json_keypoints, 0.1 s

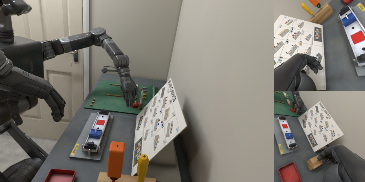R 518 -351 312, 0 0 -100, 64 77 0, 64, tips 14 7 124, 21 86 126, 4 87 126, -13 87 122, -27 89 109. L 573 190 105, 14 10 -98, -62 78 -1, 53, tips 15 -12 125, 24 -81 126, 6 -81 125, -10 -41 66, -21 -39 60. Base. Camera 846 -651 593, -23 87 -43, 94 31 11
{"right": {"points": [518.1, -351.0, 432.5, 491.4, -383.4, 312.4, 545.0, -318.4, 312.6], "thumb": [14.4, 7.1, 124.4], "index": [20.9, 86.1, 125.9], "middle": [3.8, 86.6, 125.5], "ring": [-12.8, 87.1, 121.5], "little": [-27.1, 89.0, 108.9]}, "left": {"points": [556.6, 177.1, 223.6, 550.6, 218.4, 105.3, 596.2, 160.9, 105.7], "thumb": [14.9, -12.4, 124.8], "index": [24.1, -80.9, 125.7], "middle": [5.9, -80.8, 125.2], "ring": [-9.8, -40.5, 66.3], "little": [-21.1, -39.1, 59.8]}, "base": [0.0, 0.0, 0.000]}

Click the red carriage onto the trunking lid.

{"right": {"points": [518.4, -351.2, 432.0, 491.7, -383.5, 312.0, 545.2, -318.7, 312.1], "thumb": [14.7, 6.7, 124.3], "index": [20.9, 86.0, 125.9], "middle": [3.8, 86.7, 125.5], "ring": [-12.8, 87.2, 121.5], "little": [-27.5, 89.0, 109.0]}, "left": {"points": [548.3, 227.3, 221.6, 542.1, 271.5, 104.2, 592.3, 217.8, 104.4], "thumb": [15.0, -11.9, 124.8], "index": [24.0, -81.3, 125.7], "ring": [-9.8, -40.5, 65.8], "little": [-21.5, -39.6, 59.3]}, "base": [0.0, -0.1, 0.000]}
